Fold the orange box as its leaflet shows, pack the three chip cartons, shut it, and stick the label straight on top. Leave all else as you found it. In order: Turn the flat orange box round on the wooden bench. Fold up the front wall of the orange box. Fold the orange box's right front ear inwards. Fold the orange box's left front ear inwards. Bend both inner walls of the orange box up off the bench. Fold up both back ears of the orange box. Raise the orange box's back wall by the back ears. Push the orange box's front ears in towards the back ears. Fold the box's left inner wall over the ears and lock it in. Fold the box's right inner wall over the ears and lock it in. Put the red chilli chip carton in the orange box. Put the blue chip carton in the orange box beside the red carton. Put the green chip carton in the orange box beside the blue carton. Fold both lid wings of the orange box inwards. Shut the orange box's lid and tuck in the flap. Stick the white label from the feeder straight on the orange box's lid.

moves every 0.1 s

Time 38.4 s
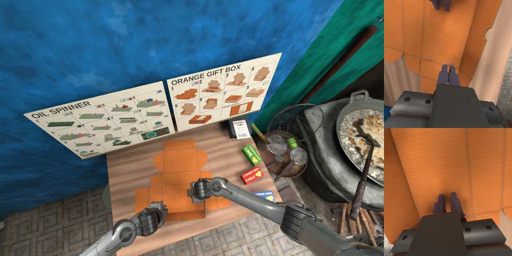C566 R502748263480598498490500600016e584650236 L466729244510597522510522403006e397636186 E488566

L477494463509499506500
L481503460509498507500
L483509459508497507503
L484510461508498507503
L490506476505499505503
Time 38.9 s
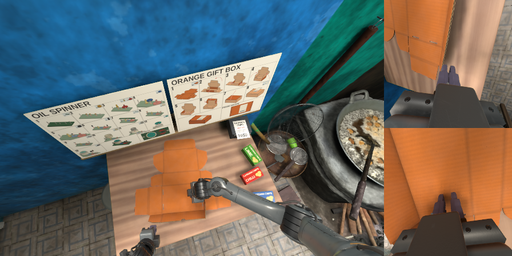C566 R502748263480598498490500600016e584650236 L456732222498593536509536407006e391630178 E488566

L496502493502499502503
L499501501501500501503
L500500500500500500500
hold
hold
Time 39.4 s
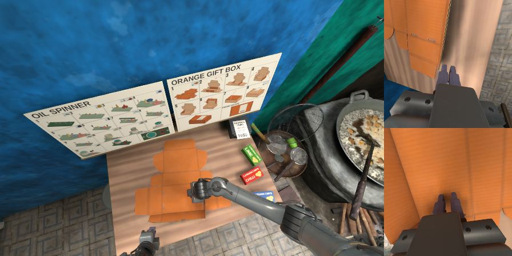C566 R502748263480598498490500600016e584650236 L456732222497593537509537408007e392630177 E488566

hold
L499500500500500500503
L499500500500500500503
L499500500500500500503
L500500500500500500503
L499503502500500500503
R501509500 L497518510500500500496
R501508500 L495532519500501500500
